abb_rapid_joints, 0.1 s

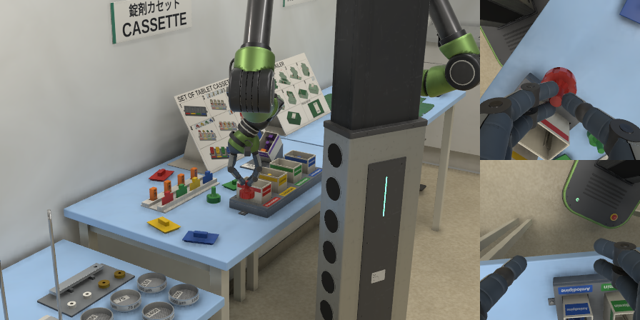R joints -26 -41 123 -40 -81 -88, 221 -228 154, 0 1 -100, -49 87 1, 68, tips 0 -43 145, 12 42 147, -12 42 147. L joints -36 -46 121 -36 -85 -73, 168 227 134, -2 -5 -100, 42 90 -6, 4, tips 0 10 145, 12 -10 147, -12 -11 146. Torso joints 829. Base. Camera -1414 1069 860, 83 -43 -35, -46 -89 0
T_ROB_R: MoveAbsJ [-25.7,-40.5,122.6,-39.9,-81.5,-87.6], vmax, fine, tool0;
T_ROB_R: g_MoveTo 67.6;
T_ROB_R: Set_thumb [0.0,-42.8,145.3];
T_ROB_R: Set_index [11.5,42.0,146.7];
T_ROB_R: Set_middle [-11.5,41.9,146.7];
T_ROB_L: MoveAbsJ [-36.1,-45.7,121.3,-36.2,-85.0,-72.6], vmax, fine, tool0;
T_ROB_L: g_MoveTo 3.6;
T_ROB_L: Set_thumb [0.0,10.1,145.5];
T_ROB_L: Set_index [11.5,-10.1,146.9];
T_ROB_L: Set_middle [-11.5,-11.1,146.4];
Set_torso [829.5];
Set_base [0.0,0.0,0.0];

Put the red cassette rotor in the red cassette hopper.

T_ROB_R: MoveAbsJ [-25.6,-40.5,122.6,-39.9,-81.4,-87.7], vmax, fine, tool0;
T_ROB_R: g_MoveTo 68.1;
T_ROB_R: Set_thumb [0.0,-42.7,145.3];
T_ROB_R: Set_index [11.5,42.2,146.7];
T_ROB_R: Set_middle [-11.5,42.2,146.7];
T_ROB_L: MoveAbsJ [-37.0,-37.2,121.1,-36.8,-87.3,-83.5], vmax, fine, tool0;
T_ROB_L: g_MoveTo 0.0;
T_ROB_L: Set_thumb [0.0,5.1,143.5];
T_ROB_L: Set_index [11.5,-5.5,145.2];
T_ROB_L: Set_middle [-11.5,-7.2,145.4];
Set_base [0.0,0.1,0.0];
